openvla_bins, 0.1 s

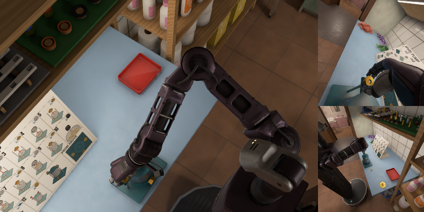R -109 232 1137, 0 40 91, -88 43 -19, 21, tips 14 22 104, 20 55 105, 5 56 105, -8 34 51, -17 33 45. Base. Camera 1305, 1 -41 -91

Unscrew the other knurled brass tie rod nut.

128 128 128 128 120 110 19 128 128 128 128 128 128 128 128 128 128 128 128 128 129 127 128 128 128
